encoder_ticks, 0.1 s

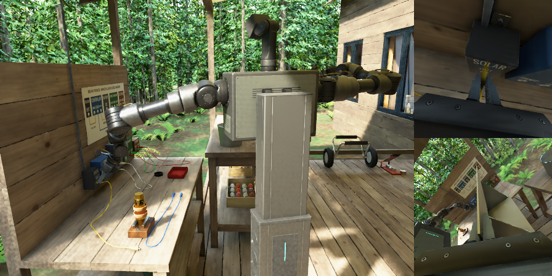R joints 96 83 -80 112 -32 44 -65, 482 -332 1364, 30 91 -29, 76 -42 -50, 3. L joints 11 77 -36 80 -48 -41 -28, 368 775 930, 13 57 -81, 97 -23 0, 11. Torso joints 886. Base. Camera -1148 441 1471, 96 -15 -23, -16 -99 -3
3146,2995,1140,3321,1680,2545,1307,3,2176,2925,1639,2953,1499,1578,1735,11,886,0,0,2048

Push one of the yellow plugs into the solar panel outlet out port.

3142,2990,1140,3326,1695,2536,1317,0,2186,2915,1637,2909,1529,1587,1693,0,886,0,0,2048
